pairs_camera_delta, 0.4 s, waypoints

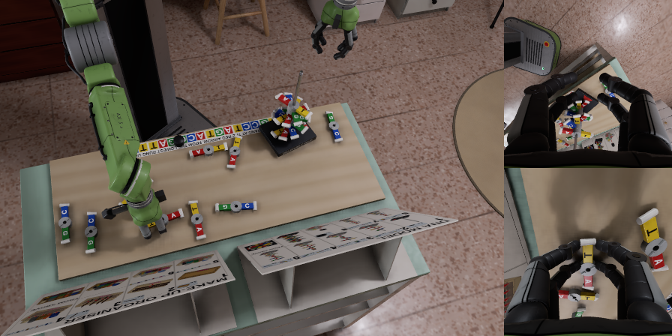R -252 137 1099, -2 48 88, -40 -81 43, 21, tips 18 -18 147, 18 19 147, -18 18 147, -18 -19 147. L 218 -333 1208, -8 53 84, 92 36 -14, 32, tips 18 24 146, 18 -24 146, -18 -24 147, -18 24 147. Base. Camera 1063, 6 -49 -87

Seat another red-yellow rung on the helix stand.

R: position x=+0 y=+0 z=+0 grip=-17 thumb thumb_x=+0 thumb_y=+10 thumb_z=-4 index index_x=+0 index_y=-16 index_z=-7 middle middle_x=+0 middle_y=-17 middle_z=-7 ring ring_x=+0 ring_y=+17 ring_z=-6 | L: grip=+1 thumb thumb_x=+0 thumb_y=-1 thumb_z=+0 index index_x=+0 index_y=+0 index_z=+0 middle middle_x=+0 middle_y=+0 middle_z=+0 ring ring_x=+0 ring_y=+0 ring_z=+0 | base forward=+0 left=+0 turn_left=+0.0
